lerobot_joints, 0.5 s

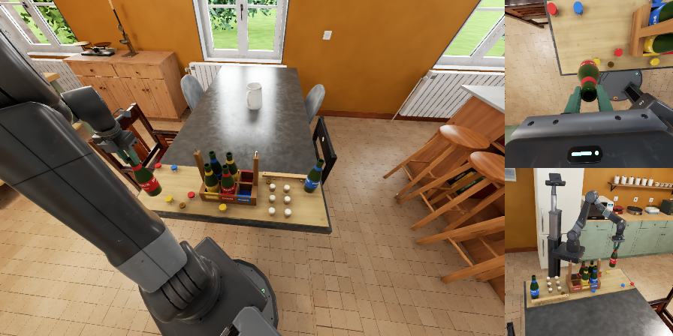R joints 4 26 85 0 69 50, 516 -96 313, 0 0 -100, -81 -59 0, 28. Torso joints 484. Base. Head -49 48. Camera -116 -60 763, 44 -50 -74, -75 -66 0
{"j1.pos": 3.8, "j2.pos": 25.9, "j3.pos": 85.1, "j4.pos": 0.0, "j5.pos": 69.2, "j6.pos": 50.0, "grip.pos": 25, "t1.pos": 483.6, "forward.pos": 0.0, "left.pos": 0.0, "turn_left.pos": 0.0, "pan.pos": -48.9, "tilt.pos": 48.0}

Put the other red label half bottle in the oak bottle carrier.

{"j1.pos": 12.6, "j2.pos": 13.5, "j3.pos": 87.6, "j4.pos": 0.0, "j5.pos": 78.6, "j6.pos": 37.8, "grip.pos": 13, "t1.pos": 483.9, "forward.pos": -0.1, "left.pos": -0.1, "turn_left.pos": 0.0, "pan.pos": -48.7, "tilt.pos": 48.0}
